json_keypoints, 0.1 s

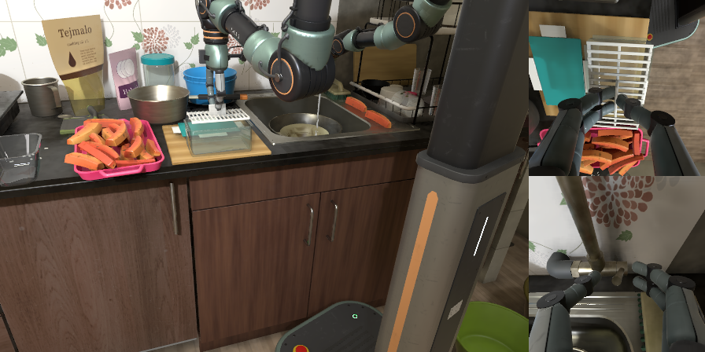R 753 -413 939, 85 -23 -48, -26 -96 0, 43, tips 0 -30 145, 12 29 146, -12 30 146. L 435 215 952, 0 0 -100, -95 30 0, 0, tips 0 7 145, 12 -9 146, -12 -9 146. Base. Camera -399 689 1238, 71 -54 -46, -59 -81 3
{"right": {"points": [651.4, -385.3, 996.4, 761.4, -382.8, 939.1, 744.8, -443.1, 938.9], "thumb": [0.0, -30.3, 145.1], "index": [11.5, 28.5, 146.4], "middle": [-11.5, 30.1, 146.2]}, "left": {"points": [435.5, 215.4, 1071.7, 426.0, 218.4, 951.7, 445.0, 212.3, 951.7], "thumb": [0.0, 6.8, 144.6], "index": [11.5, -8.9, 146.1], "middle": [-11.5, -8.8, 146.1]}, "base": [0.0, 0.0, 0.000]}

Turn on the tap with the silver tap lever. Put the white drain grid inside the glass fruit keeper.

{"right": {"points": [651.1, -384.6, 995.9, 761.2, -382.0, 938.7, 744.6, -442.6, 938.5], "thumb": [0.0, -30.7, 145.0], "index": [11.5, 29.1, 146.1], "middle": [-11.5, 29.1, 146.5]}, "left": {"points": [435.5, 215.7, 1071.7, 425.9, 218.6, 951.7, 445.1, 212.4, 951.7], "thumb": [0.0, -7.7, 136.3], "index": [11.5, 2.7, 140.5], "middle": [-11.5, 2.8, 140.5]}, "base": [-0.1, 0.3, 0.000]}
